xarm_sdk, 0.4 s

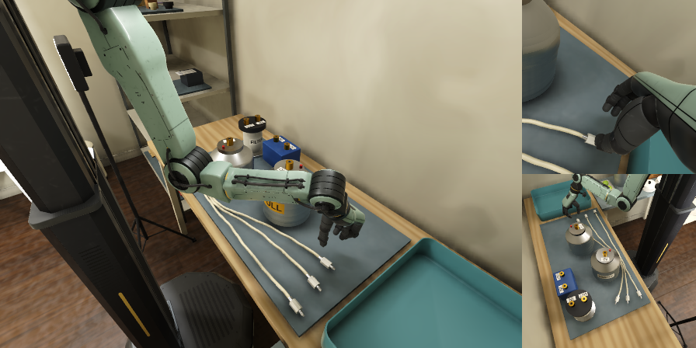R 446 -312 117, -12 2 -99, 99 5 -12, 46, tips 19 23 149, 31 87 150, 8 89 150, -13 48 80. Base. Camera 36 -621 712, 39 69 -61, 86 -51 -2
arm.set_servo_cartesian([446.5, -311.9, 117.3, -172.9, -1.3, 92.9])
arm.set_gripper_position(340)
arm.move_thumb(19.4, 23.1, 148.9)
arm.move_index(30.7, 87.1, 150.2)
arm.move_middle(8.1, 89.5, 149.7)
arm.move_ring(-13.0, 48.4, 80.1)
base.move(0.0, 0.0, 0.0)

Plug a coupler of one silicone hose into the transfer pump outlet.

arm.set_servo_cartesian([431.0, -336.5, 79.4, -179.6, 6.3, 100.1])
arm.set_gripper_position(250)
arm.move_thumb(20.4, 33.9, 147.0)
arm.move_index(30.8, 79.6, 149.2)
arm.move_middle(8.1, 82.0, 148.7)
arm.move_ring(-13.0, 48.4, 78.1)
base.move(-0.2, 0.0, 0.0)
